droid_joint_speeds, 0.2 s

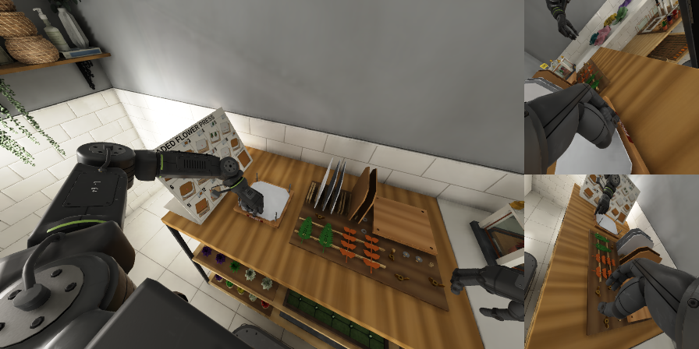R joints 117 95 -120 126 104 -55 -31, 383 -300 986, 0 0 -100, 54 84 0, 30, tips 13 18 105, 19 61 105, 5 60 106, -9 34 55, -18 33 50. L joints 82 61 -109 95 132 -51 -87, 445 224 854, -1 -10 -99, 9 99 -10, 0, tips 18 -37 67, 14 -40 105, 5 -36 63, -8 -34 55, -19 -32 50. Torso joints 725. Base. Head 26 43. Camera 128 36 1401, 66 32 -68, 44 -90 0

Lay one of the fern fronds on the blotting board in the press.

[0.00, 0.00, 0.00, 0.00, 0.00, 0.00, 0.00, 0.63, 0.000, 0.000, 0.000, 0.000, 0.000, 0.000, 0.000, 0.000, 0.000, 0.000, 0.000, 0.000, 0.000, 0.000, 0.000, -0.02, -0.06, 0.01, -0.11, 0.04, -0.03, -0.05, 1.00, 0.000, 0.000, 0.000, 0.000, 0.000, 0.000, 0.000, 0.000, 0.000, 0.000, 0.000, 0.000, 0.000, 0.000, 0.000, 0.000, 0.000, 0.000, 0.00, 0.00, 0.00]
